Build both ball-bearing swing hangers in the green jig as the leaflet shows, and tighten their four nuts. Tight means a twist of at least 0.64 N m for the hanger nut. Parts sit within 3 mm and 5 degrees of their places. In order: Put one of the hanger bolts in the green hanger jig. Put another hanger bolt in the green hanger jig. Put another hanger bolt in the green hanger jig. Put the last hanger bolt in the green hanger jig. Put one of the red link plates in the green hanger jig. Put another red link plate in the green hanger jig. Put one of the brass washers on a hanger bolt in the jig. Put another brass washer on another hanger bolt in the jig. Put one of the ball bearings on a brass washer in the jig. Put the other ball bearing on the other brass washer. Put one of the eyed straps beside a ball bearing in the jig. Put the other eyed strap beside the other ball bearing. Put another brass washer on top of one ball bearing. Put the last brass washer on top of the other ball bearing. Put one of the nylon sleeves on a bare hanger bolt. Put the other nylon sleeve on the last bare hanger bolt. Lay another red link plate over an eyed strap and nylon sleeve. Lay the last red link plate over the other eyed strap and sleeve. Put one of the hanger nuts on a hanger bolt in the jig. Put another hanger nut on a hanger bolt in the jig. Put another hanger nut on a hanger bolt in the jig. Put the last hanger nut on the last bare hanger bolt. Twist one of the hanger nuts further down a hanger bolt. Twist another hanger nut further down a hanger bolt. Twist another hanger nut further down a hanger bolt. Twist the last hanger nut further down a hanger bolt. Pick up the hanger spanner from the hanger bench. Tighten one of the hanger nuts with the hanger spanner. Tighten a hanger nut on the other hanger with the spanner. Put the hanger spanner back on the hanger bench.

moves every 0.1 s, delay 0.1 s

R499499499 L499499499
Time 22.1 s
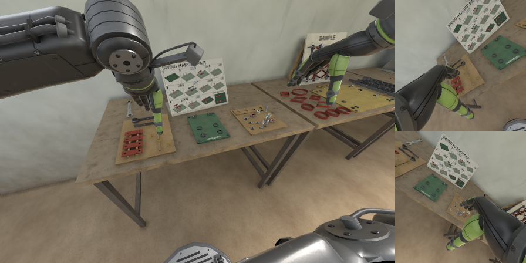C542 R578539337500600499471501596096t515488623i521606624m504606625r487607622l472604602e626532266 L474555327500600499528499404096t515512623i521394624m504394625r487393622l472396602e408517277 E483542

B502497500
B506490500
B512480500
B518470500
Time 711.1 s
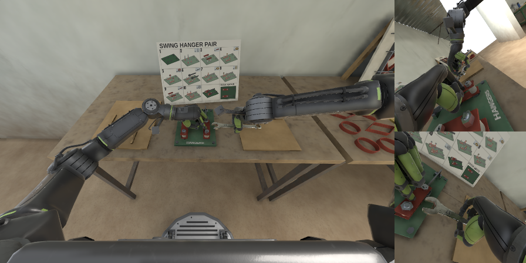C550 R541603344501600501510498599004t517533606i520560608m506545563r490543556l478542551e606528293 L509605344562578500422562500000t521456580i517449625m506456574r490460566l477461560e410592294 E500550

Ri501489493
hold
Rt501509495i501489494
R501500499 L502509499
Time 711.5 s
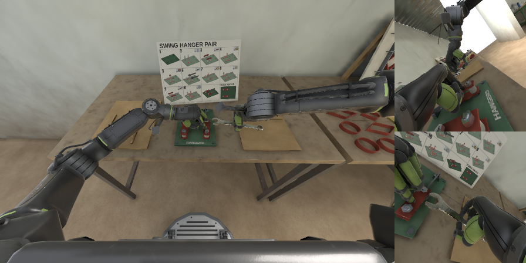C550 R541602344501600501510499599004t518533607i518559608m506545563r490543556l478542551e606527293 L509605344562578500422562500000t521456580i517449625m506456574r490460566l477461560e410592294 E500550

R499503494500500501500 L502501499
R497507488 L502492499i498498500
R497508487500501501500e499502502 L502484500i498498500
R497508488e499500502 L500480501
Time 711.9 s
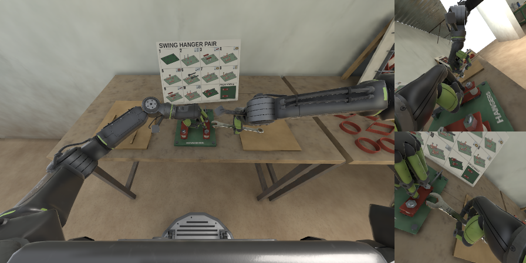C550 R540605339500600501511499599004t519533606i518559608m506545563r490543556l478542551e606529292 L510602344561579499421561500000t521456580i517451625m506456574r490460566l477461560e409590294 E500550

R498504492 L500491505i499499500
R499501496 L500505510i500499500
L501507508
Li500498501
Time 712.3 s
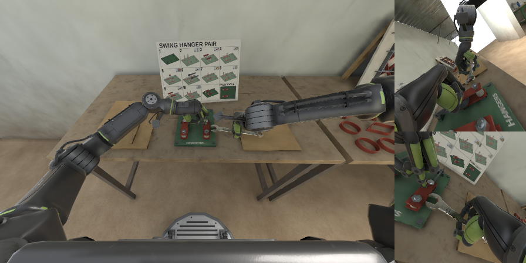C550 R539607338500600501511499599004t519533606i518559608m506545563r490543556l478542551e606529293 L510602347561579499421561500000t521456580i517454624m506456574r490460566l477461560e411589296 E500550

Li500498501
hold
L499499499
hold
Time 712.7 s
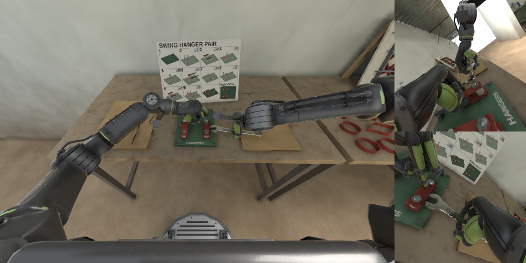C550 R539607338500600501511499599004t519533606i518559608m506545563r490543556l478542551e606529293 L510602347561579499421561500000t521456580i517452625m506456574r490460566l477461560e411589296 E500550

hold
R499498498 L499499499
hold
L499499499
